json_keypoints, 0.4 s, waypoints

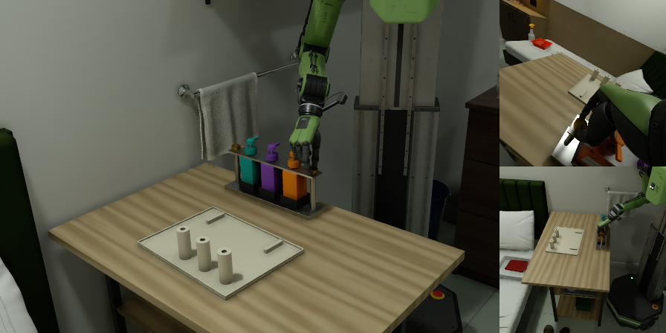R 309 -220 901, 7 17 -98, 93 -38 0, 10, tips 10 30 123, 17 64 125, 7 45 62, -10 43 56. Base. Camera 1684 -54 1505, -89 -22 -40, -22 97 -5
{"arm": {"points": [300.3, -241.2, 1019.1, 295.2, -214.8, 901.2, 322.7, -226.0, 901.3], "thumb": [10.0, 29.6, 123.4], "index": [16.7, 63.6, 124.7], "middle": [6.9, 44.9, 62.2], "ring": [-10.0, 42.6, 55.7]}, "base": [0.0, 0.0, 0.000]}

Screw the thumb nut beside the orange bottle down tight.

{"arm": {"points": [300.7, -241.4, 1019.9, 300.0, -217.0, 902.0, 318.5, -224.6, 902.0], "thumb": [22.4, 52.6, 115.4], "index": [18.6, 43.2, 116.9], "middle": [6.9, 45.0, 62.1], "ring": [-10.0, 41.4, 57.3]}, "base": [0.1, 0.0, 0.001]}
